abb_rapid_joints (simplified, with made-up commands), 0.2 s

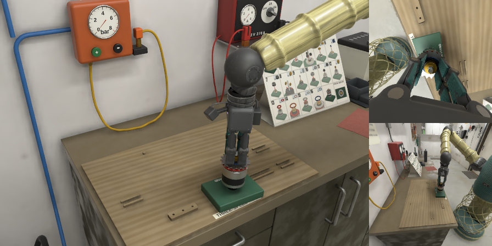R joints 142 43 42 124 -63 -67 24, 593 -195 145, 0 -1 -100, 57 -82 1, 34. Torso joints 591. Camera 251 450 654, 53 -68 -51, -78 -62 1
MoveAbsJ [141.5,43.3,42.3,123.7,-63.0,-66.9,24.4], v10, fine, tool0;
g_MoveTo 33.8;
Set_torso [590.9];

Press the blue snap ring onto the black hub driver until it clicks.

MoveAbsJ [140.8,43.4,41.9,123.8,-63.4,-66.2,24.4], v20, fine, tool0;
g_MoveTo 33.1;
Set_torso [590.0];
